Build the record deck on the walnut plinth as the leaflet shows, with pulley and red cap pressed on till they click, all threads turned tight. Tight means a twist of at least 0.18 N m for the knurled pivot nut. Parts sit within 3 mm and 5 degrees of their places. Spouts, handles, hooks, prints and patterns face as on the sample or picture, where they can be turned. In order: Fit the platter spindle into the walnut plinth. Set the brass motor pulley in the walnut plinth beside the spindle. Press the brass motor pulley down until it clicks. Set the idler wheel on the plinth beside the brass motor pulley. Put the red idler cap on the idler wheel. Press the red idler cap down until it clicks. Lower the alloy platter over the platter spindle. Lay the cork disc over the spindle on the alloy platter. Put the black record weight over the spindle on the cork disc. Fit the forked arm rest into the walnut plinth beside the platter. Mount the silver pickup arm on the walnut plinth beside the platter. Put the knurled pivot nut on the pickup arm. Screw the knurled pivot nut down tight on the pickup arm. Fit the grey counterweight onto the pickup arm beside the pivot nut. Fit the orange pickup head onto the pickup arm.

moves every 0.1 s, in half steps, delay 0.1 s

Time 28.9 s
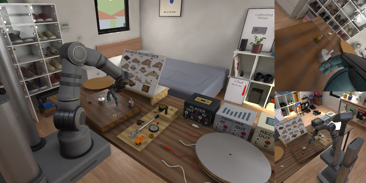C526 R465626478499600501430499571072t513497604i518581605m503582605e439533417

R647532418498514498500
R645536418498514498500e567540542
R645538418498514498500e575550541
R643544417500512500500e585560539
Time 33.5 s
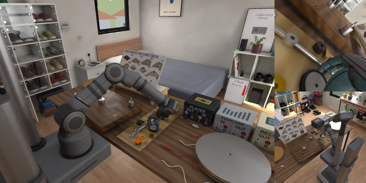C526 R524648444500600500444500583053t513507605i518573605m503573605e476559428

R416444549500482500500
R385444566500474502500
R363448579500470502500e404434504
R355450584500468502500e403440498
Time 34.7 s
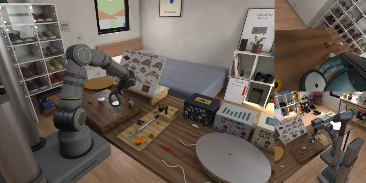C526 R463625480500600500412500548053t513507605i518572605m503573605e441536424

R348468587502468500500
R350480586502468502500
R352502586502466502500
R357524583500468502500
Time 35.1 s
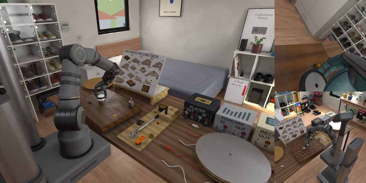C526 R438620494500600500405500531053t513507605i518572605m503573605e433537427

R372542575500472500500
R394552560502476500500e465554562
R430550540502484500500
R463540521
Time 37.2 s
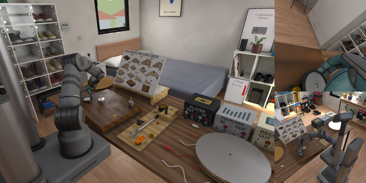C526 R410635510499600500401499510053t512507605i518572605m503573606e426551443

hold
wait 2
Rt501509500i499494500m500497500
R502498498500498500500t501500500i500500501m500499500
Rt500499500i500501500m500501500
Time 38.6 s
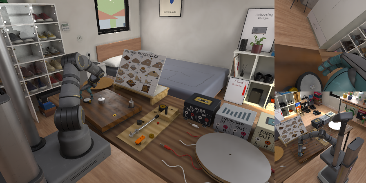C526 R410633510500600500401500510068t512499605i518579606m503580606e426550442

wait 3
R504498499
hold
hold
R517486492500504500500t501505500i500495500m500495500
R533470484500506500500t501510500i500490500m500489500
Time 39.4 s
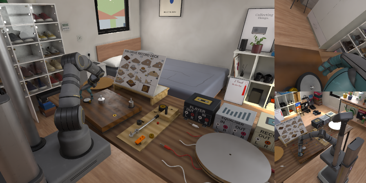C526 R410633510500600500401500510068t512499605i518580606m503580606e426549442

R565446471500514500500t500511500i500489500m500489500
R595432459500518500500t500511500i500489500m500488500
R625438447500526500500t500510500i500489500m500488500e530452446
R645456436498528500500t500510500i500490500m500494500e534460448
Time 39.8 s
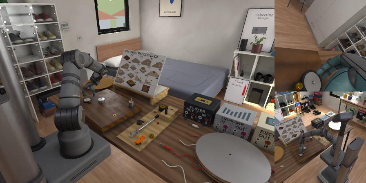C526 R419626506500600500401500516046t513510605i517568606m503568606e429544436

R653482431498532500500t500504500i500494500m500494500e536472459
R662498428498532500500t500503500i500497500e541482467
R664508427500534500500i500498499m500498499e544490478
R666510425500534500500t500507499i500495499m500497499e544498488
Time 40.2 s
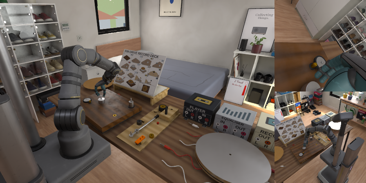C526 R443621495500600500406500533029t513518605i517559606m503560606e435539429

R666510425500534500500t500502500i500499500m500499500
R666512425498534500500i500501500
R666514427498534500500m500501500
R664518427498534498500
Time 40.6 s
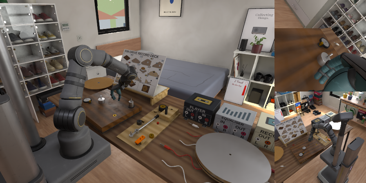C526 R470622483499600500414499551024t513521605i517557605m503558605e443539427

R662528428500532498500
R658542430500532498500e580550522
R655560431500532500500e590564523
R651570435500532500500e594576518
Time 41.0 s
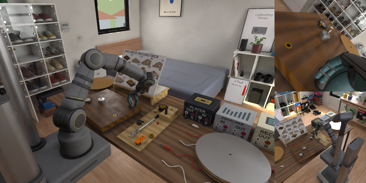C526 R497627471500600500425500566026t513520605i517558605m503559605e455544430

R645576436500530500500
R634574440500528498500
R606560451500522498500
R578544465500516498500
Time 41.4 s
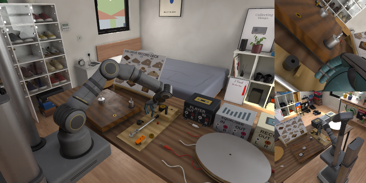C526 R522639460499600500438499578026t513520605i517558605m503559605e472558431

R543524480500510498500
R519512493
hold
hold
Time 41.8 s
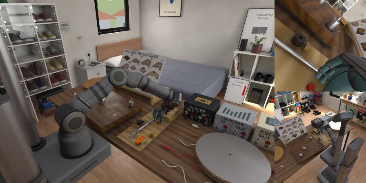C526 R532644456499600500444500583026t513520605i517558605m503559605e479565429

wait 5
R500498502
hold
hold
hold
R498508502t500502499i500498500m500498500
R498518502t500505499i500499500m500499500
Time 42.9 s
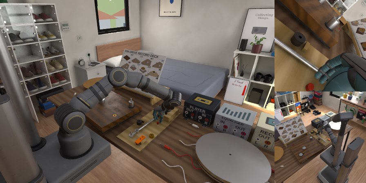C526 R532644456500600500444500583026t513520605i517558605m503559605e479564429

R498526502t500502500m500498500
R498524502t500504500i500499500m500499500
R500518500t501509498i500495499m500497499
Rt500499500i500499500m500500501
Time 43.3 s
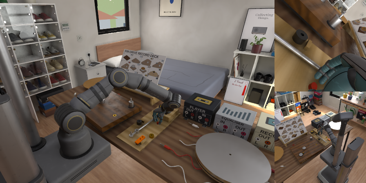C526 R531648457500600500444500583021t513523604i517557605m503557605e479566429

Rm500500501
Ri500502501
hold
Rm500501499
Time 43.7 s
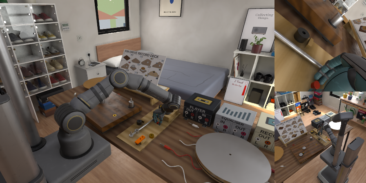C526 R531649456500600500444500583020t513523604i517556605m503556606e479566429

Rt500505500i500495500m500494499
R500498502t500505500m500494500
Ri500494500m500495500
Rt500504500i500494500m500495500
Rt500504500i500494500m500495500
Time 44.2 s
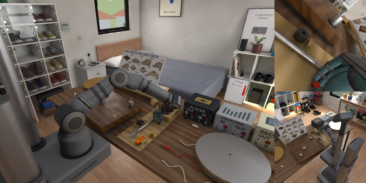C526 R531649457500600500444500583012t513527604i517552605m503551605e479566429

Rt500499500i500494500m500495500
Rt500502499i500497499m500500499
Rt501508497i500495497m500499498
Rt501515495i500494496m500499498
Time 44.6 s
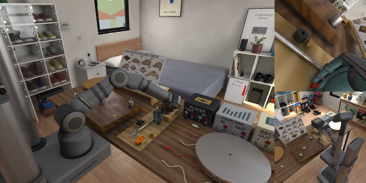C526 R531649457500600500444500583009t513526605i518547606m503548606e479566429

Rt501515495i499493497m500497499
R500496500t501509498i499496499
R498486502t501507498
R483472508500496500500i500494498
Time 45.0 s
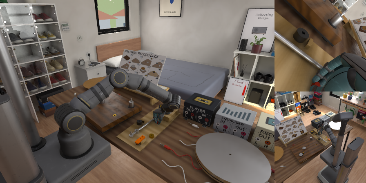C526 R531649457500600500444500583006t513530604i517548605m503549605e479566429

R457454518500492500500e462460513
R424442534498486500500e439440519
R390434547498480500500e417426518
R366432560500474500500t500510497i499494498m501496498e406418511
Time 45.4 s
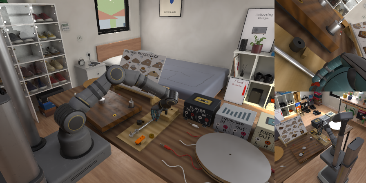C526 R526643459500600500441500581006t513529604i518547605m503549605e474561431

R353434564500472502500t501511496i499493497e399420500
R347436567500470502500t501512496e402428490
R345442567500470502500e408438483
R343452568500470502500m500495498
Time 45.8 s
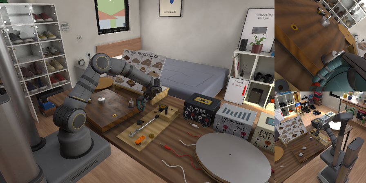C526 R503632469501600500430501571005t513529604i518546605m503549605e458547432

R341462568500470502500
R340472570500470502500
R340476570500470502500t500508498i500496499m501497499
R338480570500470502500
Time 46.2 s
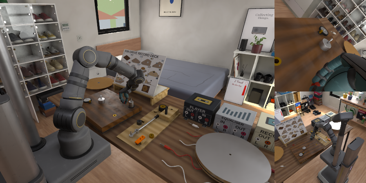C526 R477625481500600500419501558005t513530604i518546605m503548605e445539428

R338480570500470500500e447492501
R338484570500470500500m500496498e450500509
R338490570500470500500e453510519
R340502570502470502500e457520532
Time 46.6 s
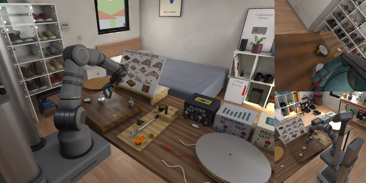C526 R450622493501600499410501543006t513529604i518547605m504549605e436538427

R341516568502470502500
R353530564502472502500t501510497i499495498
R373542555502476502500t501511496i499494498m500496498
R405544541502482502500t501512496m500495498
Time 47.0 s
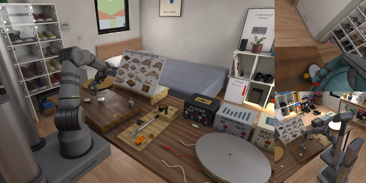C526 R423623504500600499404501527006t513529604i518547605m503549605e429542433

R442540524i500493498
R474528510i500493497
R493516503500498500500
Rt500507497i499496498m501496498
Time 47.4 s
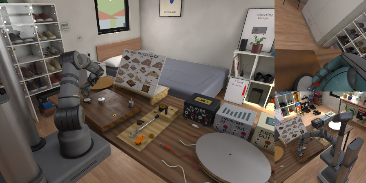C526 R410630510500600500402500519005t513530604i518547605m503549605e426547439

R502500500i499497499
hold
hold
hold
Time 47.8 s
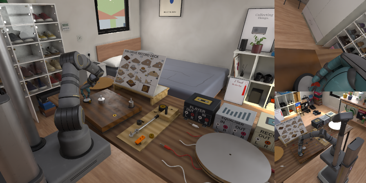C526 R410631510500600499402500519006t513529604i518547605m504549605e426548440

hold
hold
R504498499t501509497i500495498
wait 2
R502498498503500496500t501510497
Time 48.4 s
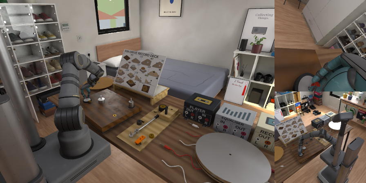C526 R410631510500600499402500519006t513529604i518547605m504549605e426548440

R499500496505500493500
R499502496505500491500
R499506496505500493500
R500508498
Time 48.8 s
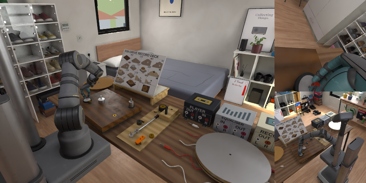C526 R410631509503600501402503519005t513530604i518547605m504549605e425547439

R502510498
R502512498
R502512500
R502510500
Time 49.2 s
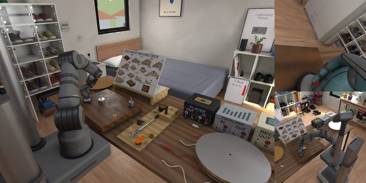C526 R410633509505600503402504519005t513530604i518547605m504549605e425547439

hold
hold
hold
Rt500505499i499497499m500497499
